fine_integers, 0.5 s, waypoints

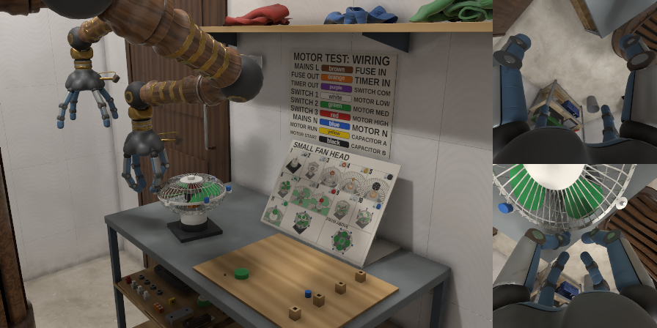R 513 184 166, 3 0 -100, -99 16 -3, 37, tips 0 -26 176, 31 0 179, 0 30 179, -31 0 179. L 561 561 324, 0 0 -100, 0 -100 0, 195, tips 0 110 179, 110 0 179, 0 -110 179, -110 0 179. Base. Camera -330 -930 634, 73 62 -28, 64 -77 -1
51294,18359,16600,-20265,23745,-284,3708,0,-2626,17642,3063,16,17890,8,3042,17867,-3055,-2,17905,56070,56140,32380,31407,6,-31,19540,0,10975,17884,10975,1,17884,4,-10977,17882,-10978,3,17882,0,0,0

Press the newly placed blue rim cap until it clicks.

50976,18196,16917,-20438,23869,70,5070,0,-4045,18360,3136,6,17887,8,3029,17872,-2965,-2,17827,56144,56214,32349,31410,8,-37,19540,0,10975,17884,10975,1,17884,4,-10977,17882,-10978,3,17882,8,16,7
